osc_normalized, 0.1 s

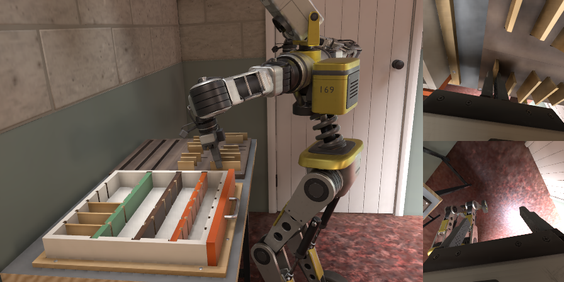R 270 -395 210, 0 0 -100, 0 -100 0, 110. L 220 292 24, -21 -10 -97, 43 -90 0, 5. Base. Camera -431 1212 455, 57 -77 -30, -82 -58 -6

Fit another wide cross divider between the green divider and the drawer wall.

[0.000, 0.000, 0.000, 0.000, 0.000, 0.000, -1.00, 0.000, 0.000, 0.006, 0.000, 0.000, 0.000, 1.00, 0.000, 0.000, 0.000]
